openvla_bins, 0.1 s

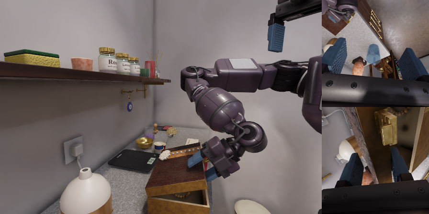R 111 187 455, -75 61 26, 63 78 -1, 49. L 267 -122 275, -1 99 15, 47 14 -87, 94. Camera 390, 1 -99 -15

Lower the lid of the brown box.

131 133 128 128 128 129 134 128 128 128 128 128 128 255
